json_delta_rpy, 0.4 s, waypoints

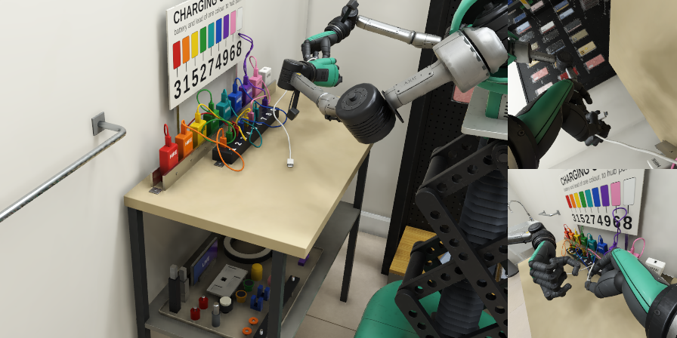R 497 -169 147, -30 71 -63, 88 46 10, 1, tips 15 36 125, 17 58 126, 7 45 63, -10 42 56, -22 42 51. L 473 -139 141, 41 -88 -25, 91 41 5, 11, tips 17 -29 106, 17 -65 108, 7 -44 74, -10 -40 66, -21 -39 59. Base. Camera 28 1398 744, 33 -80 -50, -92 -40 4

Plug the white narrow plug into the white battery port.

{"right": {"position": {"x": -0.6, "y": 0.6, "z": -0.3}, "rotation": {"roll": -0.3, "pitch": 0.3, "yaw": -0.2}, "grip": 0.00, "thumb": {"thumb_x": 2.0, "thumb_y": 15.4, "thumb_z": -5.0}, "index": {"index_x": 1.6, "index_y": -14.8, "index_z": -5.3}, "ring": {"ring_x": -0.1, "ring_y": 0.3, "ring_z": 0.0}, "little": {"little_x": 0.3, "little_y": 0.0, "little_z": -0.1}}, "left": {"position": {"x": -13.6, "y": 11.7, "z": 10.6}, "rotation": {"roll": 0.4, "pitch": 0.0, "yaw": -0.2}, "thumb": {"thumb_x": 0.0, "thumb_y": 0.8, "thumb_z": 0.4}, "index": {"index_x": -0.1, "index_y": 0.1, "index_z": -0.1}, "middle": {"middle_x": 0.0, "middle_y": 0.2, "middle_z": -0.3}, "ring": {"ring_x": -0.1, "ring_y": 0.0, "ring_z": 0.1}, "little": {"little_x": 0.7, "little_y": -0.2, "little_z": -0.4}}, "base": {"forward": -0.4, "left": -0.3, "turn_left": 0.0}}
